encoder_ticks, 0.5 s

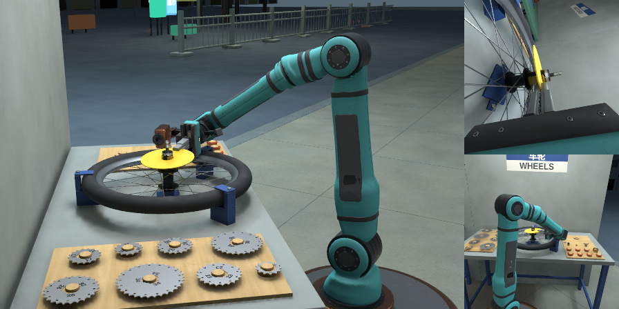R joints 49 2 122 79 95 -35, 561 -237 136, 62 78 -11, 7 8 99, 1. Camera 884 1357 601, -29 -92 -28, -95 30 0
2601,2069,3440,2951,3125,1648,1

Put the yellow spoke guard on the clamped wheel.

2601,2069,3440,2951,3125,1650,66
